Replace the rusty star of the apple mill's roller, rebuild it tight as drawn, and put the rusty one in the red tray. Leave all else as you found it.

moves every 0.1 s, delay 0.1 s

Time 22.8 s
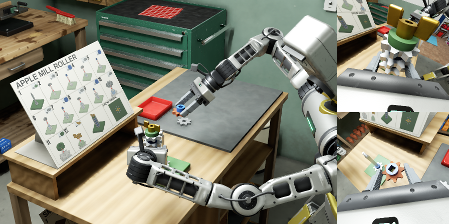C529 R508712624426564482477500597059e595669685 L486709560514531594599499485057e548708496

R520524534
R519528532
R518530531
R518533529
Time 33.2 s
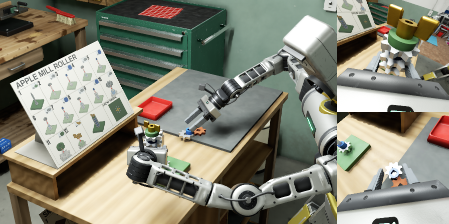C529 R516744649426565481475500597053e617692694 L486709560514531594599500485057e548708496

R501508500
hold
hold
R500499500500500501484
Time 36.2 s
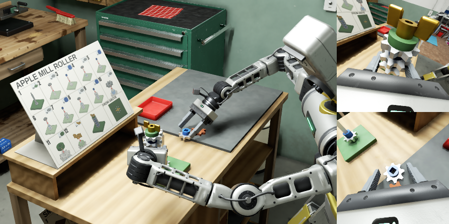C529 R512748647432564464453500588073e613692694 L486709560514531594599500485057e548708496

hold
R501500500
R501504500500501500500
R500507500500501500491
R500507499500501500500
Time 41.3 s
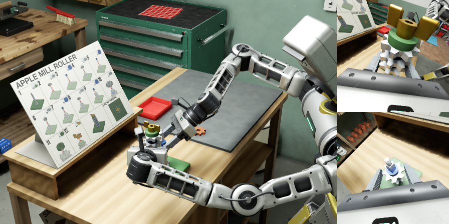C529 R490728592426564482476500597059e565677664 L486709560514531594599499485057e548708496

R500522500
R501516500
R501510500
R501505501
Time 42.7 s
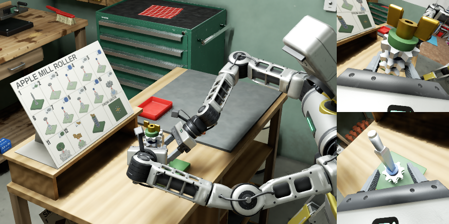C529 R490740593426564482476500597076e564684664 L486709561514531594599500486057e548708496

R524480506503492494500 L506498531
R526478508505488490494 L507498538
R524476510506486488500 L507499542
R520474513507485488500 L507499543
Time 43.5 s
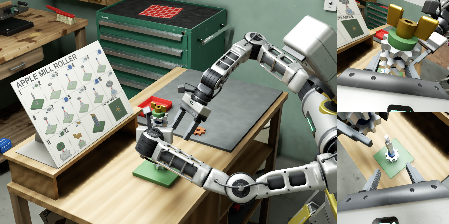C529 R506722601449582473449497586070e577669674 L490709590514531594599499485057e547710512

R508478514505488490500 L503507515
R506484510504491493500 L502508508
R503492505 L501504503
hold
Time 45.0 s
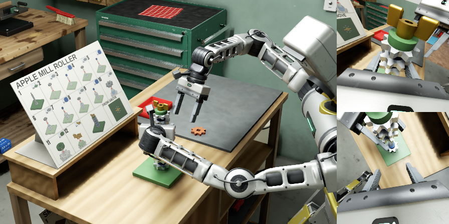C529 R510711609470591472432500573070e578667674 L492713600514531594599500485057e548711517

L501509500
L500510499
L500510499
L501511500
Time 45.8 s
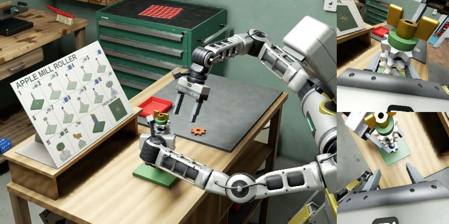C529 R510711609470591472432500573070e578667674 L492723600514531594599500486057e549715517

L501519500
L501517500
L501512500
L501510500
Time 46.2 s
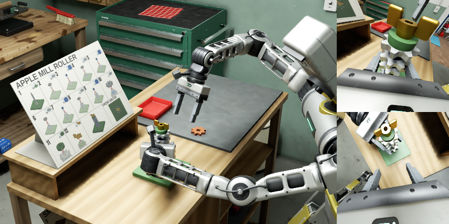C529 R510711609470591472432500573070e578667674 L492732600514531594599499486057e550718518

L501510500
L501508500
L501505500
hold
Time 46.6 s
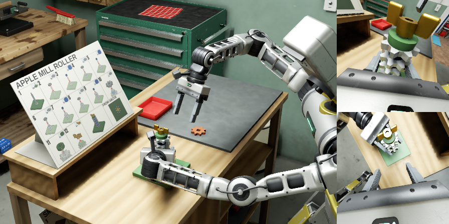C529 R510711609470591472432500573070e578667674 L492736600514531594599500486057e551719519

hold
hold
R494499494503498497500e490493488
R486498487506496495500e479489475
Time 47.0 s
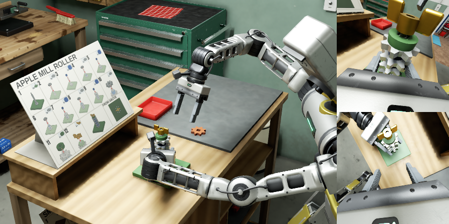C529 R510711609471592472431500573070e578667674 L492737600514531594599500486057e551719519

R479498480509494493500e469488461
R476498477511493491500
R474497475512492490500
R474496475511492490500
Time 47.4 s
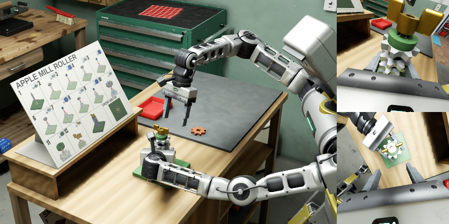C529 R500710600484597484425499566070e566662658 L492737600514531594599500486057e551719519

R477497478510493492500
R481497481509495493500
R485499486507496495500
R489505490504497497500
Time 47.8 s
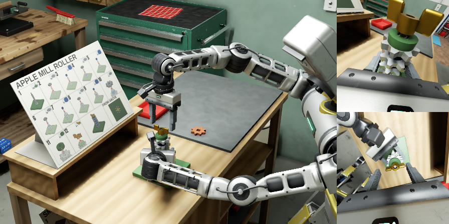C529 R492709591497600496419500559070e555664630 L492737600514531594599500486057e551719519

R496508493502499499500
R507506491
R513502495
R513500509
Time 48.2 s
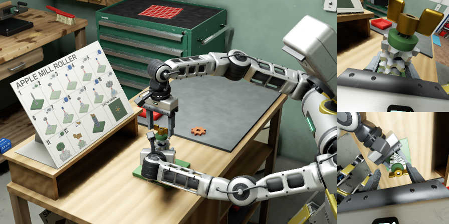C529 R491711587500600500417500556070e553666621 L492737600514531594599500486057e551719519

R514499518500499500500
R519499518
R523500509500499500500
R525500496
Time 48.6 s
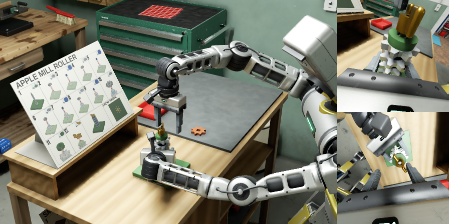C529 R498711592500600500417500555070e556663633 L492737600514531594599500486057e551719519

R520500485
R510499476500499499500
R497499475
R486500480500498500500
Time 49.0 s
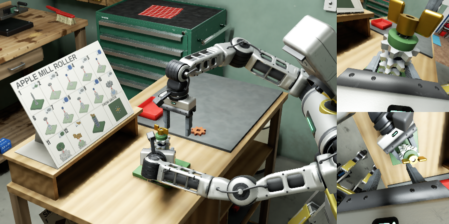C529 R504711587500600500416500555071e557661636 L492737600514531594599500486057e551719519

R479500489
R476500502
R480501514499499500500
R488501523
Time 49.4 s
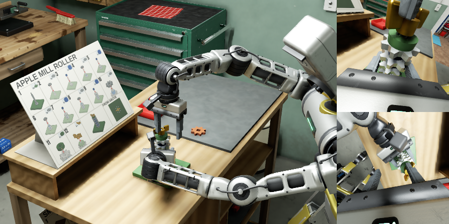C529 R496711583501600500415500553070e554664625 L492737600514531594599500486057e551719519

R501500526500499501500
R513499522501499501500
R521499514e510489529
R525500501500499500500
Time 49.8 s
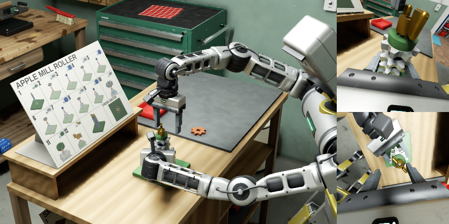C529 R497712592500600500414500552070e555664633 L492737600514531594599500486057e551719519

R522500489
R515500479500499499500
R503500475
R490500477500499500500
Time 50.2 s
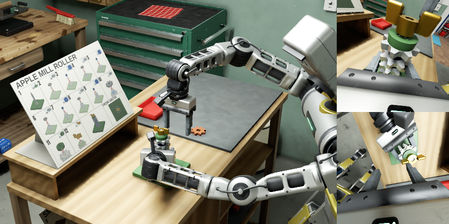C529 R504712589500600500414500551071e558661638 L492737600514531594599500486057e551719519

R481500485500498500500
R476500497
R479500509
R485500520500499501500
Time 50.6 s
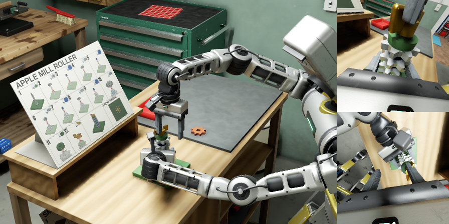C529 R497712583501600500413501549070e555664626 L492737600514531594599500486057e551719520

R496500526
R508500525500499501500
R518500518
R524500506500499500500
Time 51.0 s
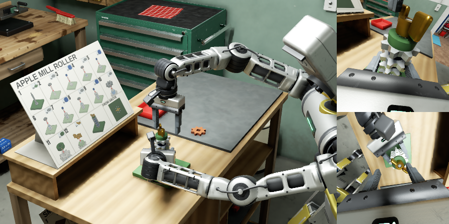C529 R497712592500600500412500548070e555664632 L492737600514531594599499486057e551719519

R524499494
R518500483
R508500476500499499500
R495500475
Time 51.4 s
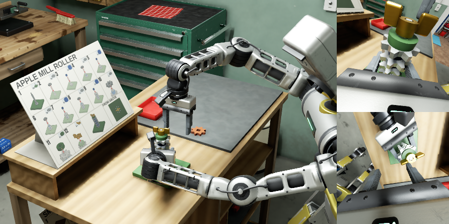C529 R505712589500600500412500547071e558662639 L492737600514531594599500486057e551719519

R485500480500498500500 L501500500500500500523
R478500491
R477500505 L500501500
R481500517500499500500
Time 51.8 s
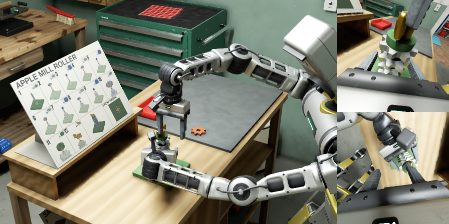C529 R499712583500600500411500546070e555664628 L493736600514530594599500485080e551719519

R489501524500499501500
R502501526500499501500
R514500521e509491530 L499500495
R523500511500499500500 L498499485
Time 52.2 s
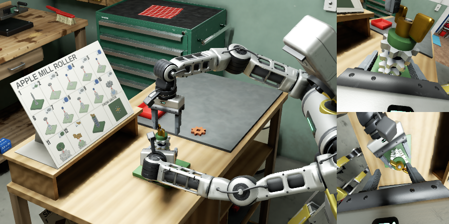C529 R495712591500600500410500544070e555665631 L492737600514531594599499486080e551719519

R525500499 L496497474
R520500486500499500500 L495495467
R512500478 L494493461e498499473
R500499474500499499500 L493490453
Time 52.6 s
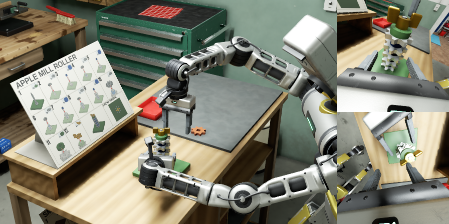C529 R504713592499600500410499543071e558662640 L491736590514531594599500486080e551721513

R489500477500498499500 L492487449
R480500486 L492486448
R476500499 L493487455
R478501512 L495491466
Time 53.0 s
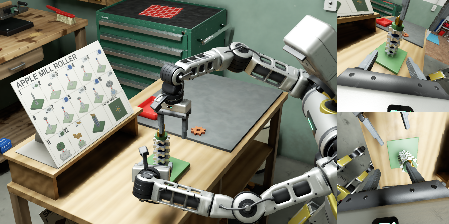C529 R499712583501600500409500542069e555663630 L487730566513531594599500486080e550718501

R480501518 L497495479
R479501517
R484500514 L499499499
R495500512
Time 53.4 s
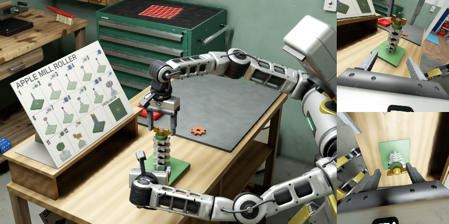C529 R492713589500600500409500541070e553667625 L486728559514531594599500486080e550716496

R503500510
hold
R501500501
hold
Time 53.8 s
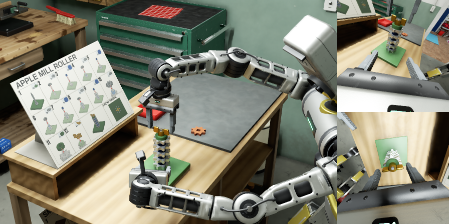C529 R491713593500600500409500541070e554667627 L486728559514531594599500486080e550716497

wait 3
L500501500
hold
L500501500
hold
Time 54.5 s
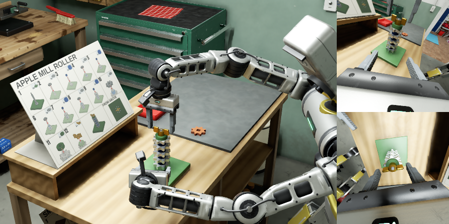C529 R491713593500600500409500541070e554667627 L486728559514531594599500486080e550716497

hold
R500506500500502500500
R500511500500504500495
R500509501
hold
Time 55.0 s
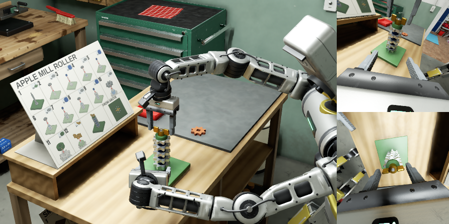C529 R491714593500600500410500543069e553667628 L486728559514531594599500486080e550716497

R500500500500501500500
R500500500500501500479
hold
hold
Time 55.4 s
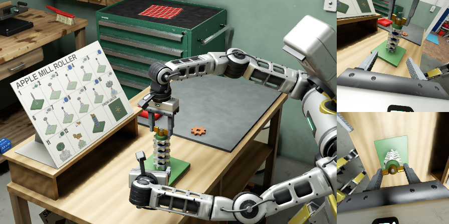C529 R491716593500600500411500545057e553668628 L486728559514531594599500486080e550716497

hold
R499500500500503500500
R499500500500520500500
R499500500500538500500
R499500500500546500500
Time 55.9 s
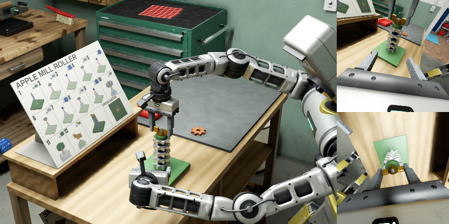C529 R491716593500600500417500556057e553668628 L486728559514531594599500486080e550716497

R499500500500548500500
R499500500500549500500e502494497
R499500500500549500500
R499500500500549500500
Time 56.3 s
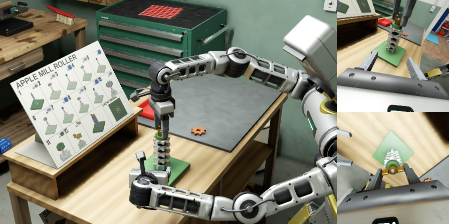C529 R491716593500600500472500596057e554666627 L486728559514531594599500486080e550716497

R499500500500548500500
R499500500500542500500
R499500500500532500500
R499500500500519500500
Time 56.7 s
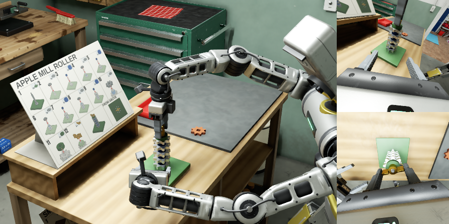C529 R491716593500600500537500593057e554665627 L486728559514531594599500486080e550716497

hold
hold
R499500501500502500519
hold
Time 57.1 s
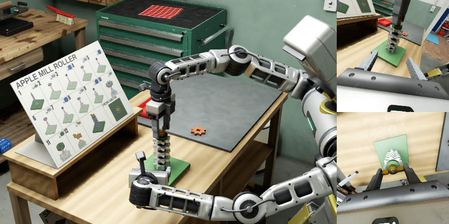C529 R491716593500600500550500587057e554665627 L486728559514531594599500486080e550716497

hold
hold
R500498499
R500488499
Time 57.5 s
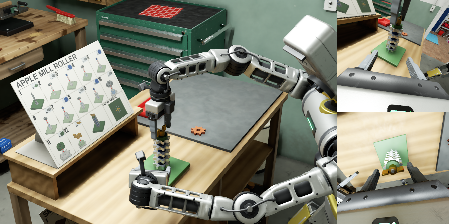C529 R491716593500600500551500586076e554665627 L486728559514531594599500486080e550716497

R501478501500500501500
R503475506502500503500
R507478514504500506500
R512488526506500509500
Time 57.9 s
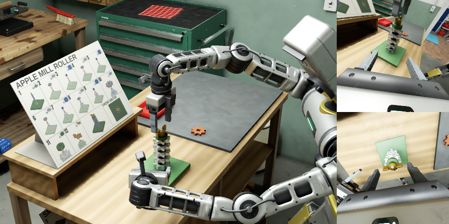C529 R491708594498600501552500586076e556661627 L486728559514531594599500486080e550716497

R518498536506500511500
R522506542507500512500
R524509543507500512500e532485548
R525513542508499512500
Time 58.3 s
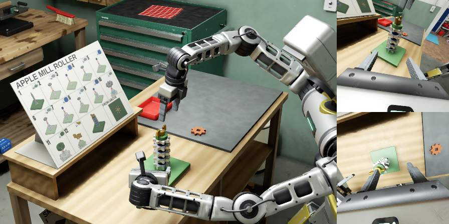C529 R498706608482598510552500586076e565653646 L486728559514531594599499486080e550716497

R524516541508499512503
R523520540508500512500e527511541
R522523539508500511500e524523542
R521526538508499512500e523529540
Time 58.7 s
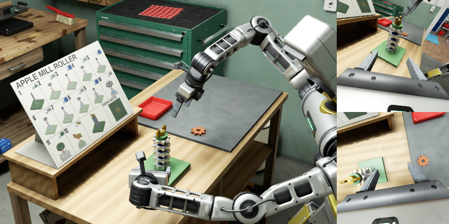C529 R507712624466592520551501586079e579652665 L486728559514531594599500486080e550716497

R520528537508499512500e523536538
R519530535508500512500e523542534
R517531533508500512500e524544529
R516531531507500512500e526541524
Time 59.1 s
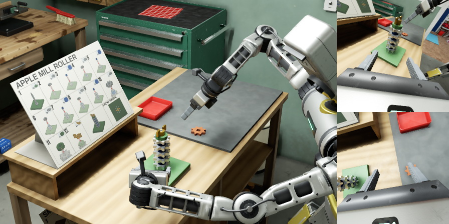C529 R516723640450581529550500586079e589667681 L486728559514531594599500486080e550716497

R515529528507500512500e527538520
R512523522506500509500
R508515515504500506500
R504507507502500503500
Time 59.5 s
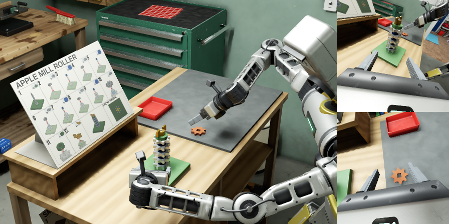C529 R523737654436567537550500586079e600683690 L486728559514531594599500486080e550716497

R502503502501500501500
hold
hold
hold
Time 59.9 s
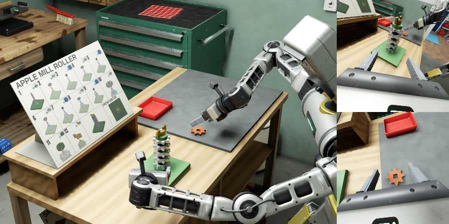C529 R524739656434564538550500586079e602685691 L486728559514531594599500486080e550716497

hold
R499500500
R498500501
hold
R500500500
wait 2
R502511498500501500497
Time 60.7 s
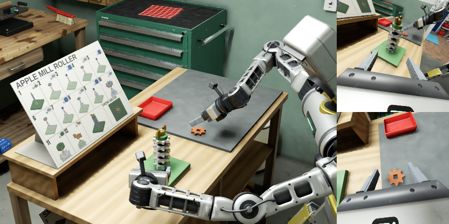C529 R524739656434564538550500586079e601684691 L486728559514531594599500486080e550716497

R504522497500502500500
R503528498e491513498
R501526500e493512498
R501516500
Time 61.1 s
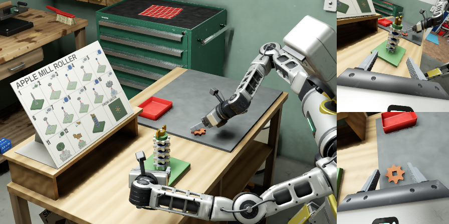C529 R525747655435564540552500585076e598687690 L486728559514531594599500486080e550716497

R500505500
hold
R500500500500500500491
hold
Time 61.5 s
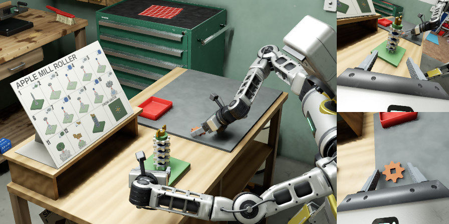C529 R525751655435564540552500586076e597689690 L486728559514531594599500486080e550716497

hold
hold
R500500500500500500477
hold
